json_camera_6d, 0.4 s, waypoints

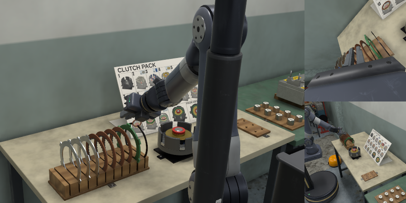R -87 44 1283, -60 31 74, 80 28 53, 10. Base. Camera 749, 5 -93 -38
{"arm": {"position": [-0.087, 0.044, 1.283], "rotation": [0.040, -0.908, 0.416, 0.798, 0.280, 0.534], "gripper": 0.010}, "base": [0.000, 0.000, 0.000]}

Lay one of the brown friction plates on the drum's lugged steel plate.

{"arm": {"position": [-0.176, 0.071, 1.256], "rotation": [-0.368, -0.861, 0.352, 0.811, -0.113, 0.574], "gripper": 0.010}, "base": [0.000, 0.000, 0.000]}
